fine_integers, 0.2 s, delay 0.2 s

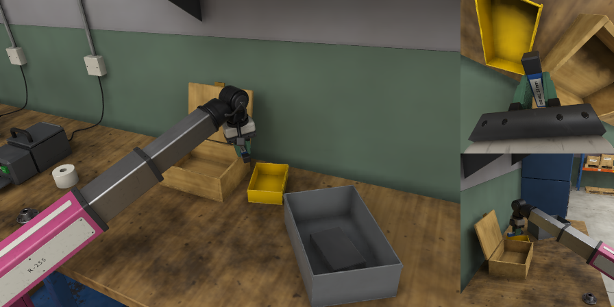R 302 799 141, 4 8 -100, -73 -68 -9, 21. Camera 853 -144 795, -46 72 -52, 87 49 -9
30229,79900,14067,-27985,12167,-110,2130

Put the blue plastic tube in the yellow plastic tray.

35852,80520,11952,-26261,16633,-192,0
